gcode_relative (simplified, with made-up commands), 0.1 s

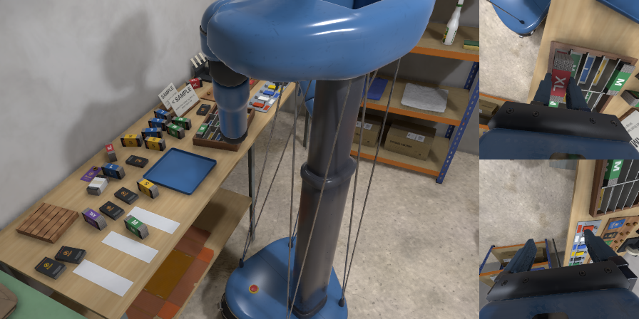R 396 -331 217, 30 -11 -95, 78 60 18, 94. L 466 -70 116, 0 0 -100, 82 58 0, 30. Base. Camera -653 747 1040, 62 -46 -63, -62 -78 -3

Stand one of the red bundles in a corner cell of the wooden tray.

T2 G91 G1 X0.1 Y-0.3 Z-4.5 A0.0 B0.0 C0.0 S20.4
